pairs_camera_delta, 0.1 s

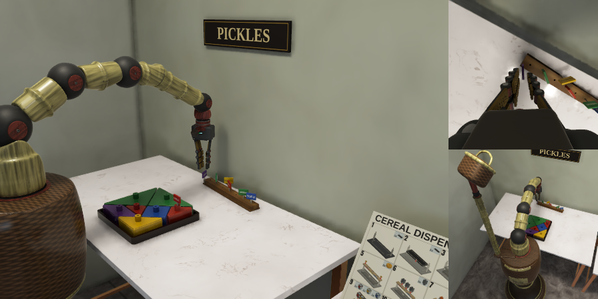R -89 65 1927, 1 95 31, 93 10 -35, 19. Base. Camera 757, -1 -95 -31

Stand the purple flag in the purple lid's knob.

position x=+1 y=+4 z=+2 | base forward=+0 left=+0 turn_left=+0.0
